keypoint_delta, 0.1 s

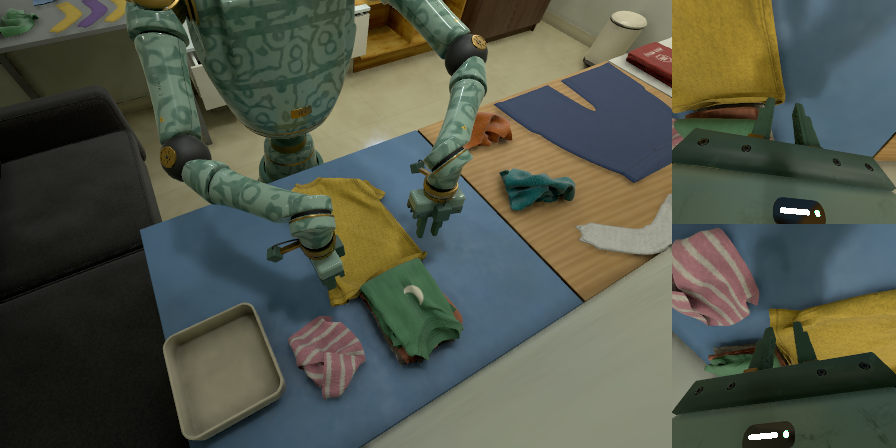R -5 665 305, 13 99 -9, -43 14 89, 26. L 234 666 432, 3 98 -17, 98 1 18, 26. Base. Camera 746, 2 83 56, 100 -2 0

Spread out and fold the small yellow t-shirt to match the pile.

R491482507500502502500500503 L497483510498500498497500506 B500500500
